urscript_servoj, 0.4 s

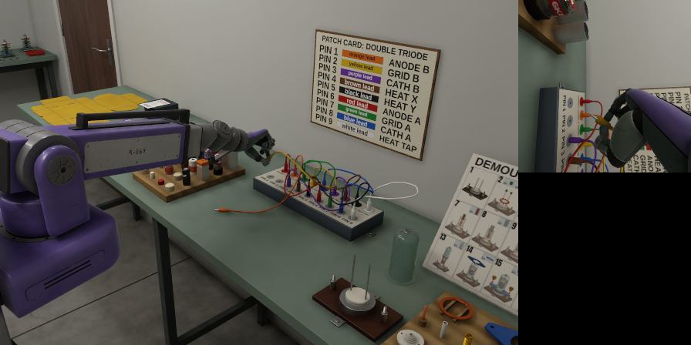R joints -3 77 37 -45 -17 -1, 742 -20 127, 48 -55 -68, 85 47 22, 0, tips 18 37 104, 19 59 103, 7 32 70, -8 28 64, -17 31 57. Torso joints 714. Base. Camera -298 -803 708, 70 56 -43, 63 -78 1
servoj([-0.0541, 1.3492, 0.037, -0.7825, -0.2961, -0.0149])
rq_move(255)
set_thumb([0.018, 0.037, 0.104])
set_index([0.019, 0.059, 0.103])
set_middle([0.007, 0.032, 0.070])
set_ring([-0.008, 0.028, 0.064])
set_little([-0.017, 0.031, 0.057])
set_torso([0.714])
set_base([0.000, 0.000, 0.0000])

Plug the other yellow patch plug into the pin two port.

servoj([-0.0842, 1.2457, 0.043, -1.8958, -0.2971, 0.8218])
set_thumb([0.019, 0.040, 0.102])
set_index([0.019, 0.058, 0.104])
set_middle([0.007, 0.033, 0.073])
set_ring([-0.009, 0.029, 0.065])
set_little([-0.016, 0.031, 0.060])
set_base([0.000, 0.000, 0.0001])
